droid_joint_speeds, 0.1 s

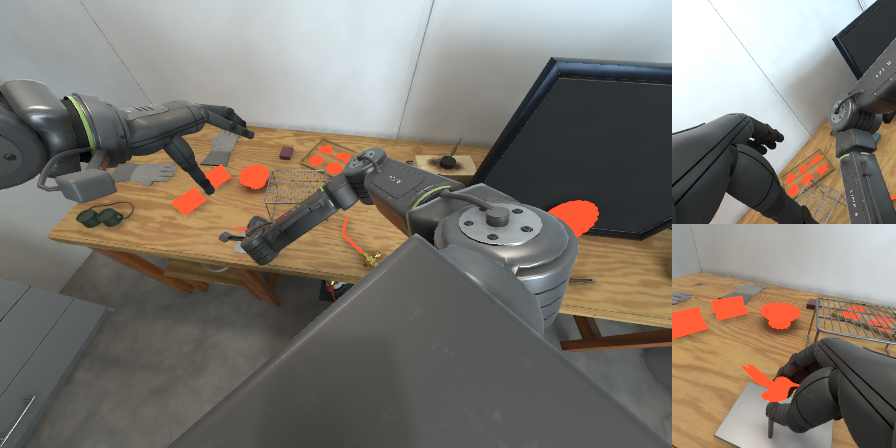R joints 60 26 -102 96 8 -76 155, 545 -64 872, 43 38 -82, 66 -75 0, 12, tips 12 27 104, 20 52 105, 5 52 105, -8 34 48, -18 35 44. L joints 113 33 -96 118 103 -29 16, 402 -87 1248, -1 -38 -93, -29 89 -36, 81, tips 13 10 103, 18 -89 104, 3 -90 105, -11 -90 102, -24 -88 86. Torso joints 816. Base. Head -40 57. Camera 108 -45 1472, 41 -35 -84, -64 -77 0

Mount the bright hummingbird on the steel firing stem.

[0.34, 0.46, 0.06, 0.50, 0.28, -0.03, -0.19, 0.99, 0.000, 0.000, 0.000, 0.000, 0.000, 0.000, 0.000, 0.000, 0.000, 0.000, 0.000, 0.000, 0.000, 0.000, 0.000, 0.00, 0.00, 0.00, 0.00, 0.00, 0.00, 0.00, 0.00, 0.000, 0.000, 0.000, 0.000, 0.000, 0.000, 0.000, 0.000, 0.000, 0.000, 0.000, 0.000, 0.000, 0.000, 0.000, -0.001, 0.000, 0.000, 0.00, 0.00, 0.00]
